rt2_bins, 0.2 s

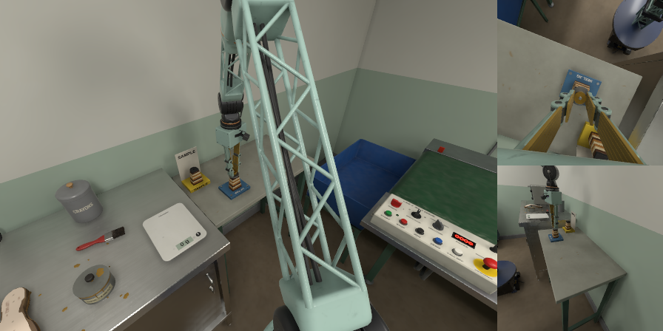R 712 -346 130, 0 0 -100, -22 98 0, 30. Camera 45 152 779, 59 -53 -60, -67 -74 0

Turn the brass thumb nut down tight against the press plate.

0 128 128 128 128 128 66 224
